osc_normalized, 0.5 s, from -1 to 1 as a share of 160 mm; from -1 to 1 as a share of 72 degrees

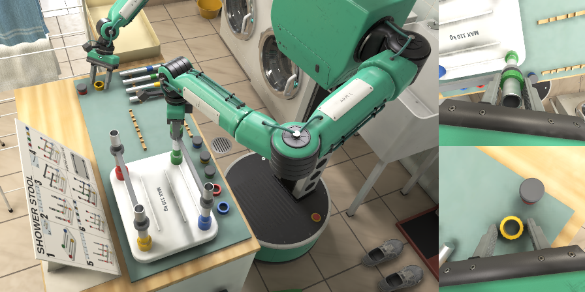R 610 -532 867, 42 28 -86, 56 -83 0, 52. L 544 -57 1044, 0 0 -100, -54 -84 0, 37. Base. Camera 921 592 1906, -41 -48 -78, -82 56 8

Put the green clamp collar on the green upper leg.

[0.000, 0.000, 0.000, 0.000, 0.000, 0.000, 0.06, 0.004, 0.002, -0.011, 0.000, 0.000, 0.000, 1.00, 0.000, 0.000, 0.000]
